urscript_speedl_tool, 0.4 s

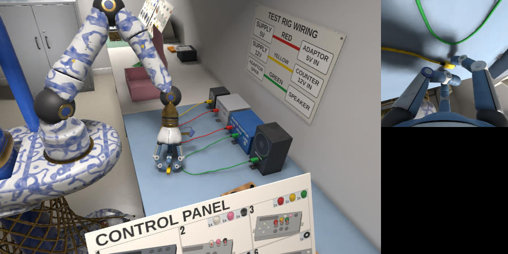R -55 653 638, -1 91 -41, -1 -41 -91, 30, tips 0 24 114, 19 12 146, -19 12 146. Base. Camera 669, 2 60 80, 100 -4 0

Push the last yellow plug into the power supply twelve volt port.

speedl(in_tool([0.000, -0.005, 0.010, 0.00, 0.01, -0.01]), a=5)
rq_move(200)
set_thumb([0.000, 0.000, 0.000])
set_index([0.000, 0.000, 0.000])
set_middle([0.000, 0.000, 0.000])
set_base([0.000, 0.000, 0.000])
